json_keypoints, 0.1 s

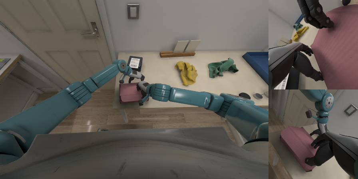R 379 -57 111, 1 10 -100, 95 30 4, 50, tips 15 14 124, 21 80 125, 4 79 125. L 519 -34 41, 8 1 -100, -12 99 0, 85, tips 15 3 124, 21 -96 125, 4 -97 126. Base. Camera 110 -3 626, 50 -2 -86, -4 -100 0
{"right": {"points": [377.5, -68.3, 230.3, 345.6, -67.4, 109.4, 412.2, -46.2, 112.2], "thumb": [14.7, 14.4, 124.2], "index": [21.3, 79.5, 125.5], "middle": [4.1, 79.2, 125.2]}, "left": {"points": [509.4, -35.3, 160.6, 513.1, 18.1, 41.1, 525.7, -86.0, 41.0], "thumb": [14.7, 3.2, 124.4], "index": [21.0, -96.5, 125.4], "middle": [4.0, -96.9, 125.6]}, "base": [0.0, 0.0, 0.000]}

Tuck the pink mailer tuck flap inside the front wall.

{"right": {"points": [373.4, -68.0, 228.5, 343.1, -66.8, 107.3, 410.1, -46.5, 110.9], "thumb": [14.9, 14.6, 124.2], "index": [20.6, 79.3, 125.5], "middle": [4.2, 79.1, 125.4]}, "left": {"points": [509.7, -35.5, 160.7, 513.4, 18.2, 41.2, 526.0, -86.4, 41.1], "thumb": [15.3, 3.3, 124.4], "index": [21.0, -96.4, 125.4], "middle": [4.1, -96.6, 125.6]}, "base": [0.1, -0.2, 0.000]}
